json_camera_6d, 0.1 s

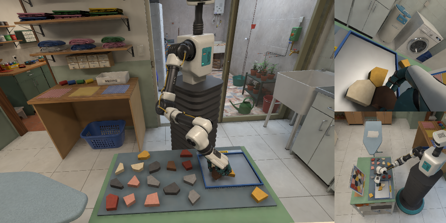R 238 280 726, 6 87 50, 94 11 -31, 41, tips 15 18 125, 24 74 126, 6 74 126, -11 42 56, -22 42 51. Base. Camera 674, -6 -87 -49
{"arm": {"position": [0.238, 0.280, 0.726], "rotation": [0.323, -0.488, 0.811, 0.945, 0.112, -0.309], "gripper": 0.041, "thumb": [0.015, 0.018, 0.125], "index": [0.024, 0.074, 0.126], "middle": [0.006, 0.074, 0.126], "ring": [-0.011, 0.042, 0.056], "little": [-0.022, 0.042, 0.051]}, "base": [0.000, 0.000, 0.000]}

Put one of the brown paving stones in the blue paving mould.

{"arm": {"position": [0.239, 0.284, 0.729], "rotation": [0.323, -0.490, 0.810, 0.944, 0.101, -0.315], "gripper": 0.026, "thumb": [0.016, 0.032, 0.122], "index": [0.023, 0.067, 0.125], "middle": [0.007, 0.067, 0.124], "ring": [-0.011, 0.042, 0.056], "little": [-0.022, 0.042, 0.051]}, "base": [0.000, 0.000, 0.000]}
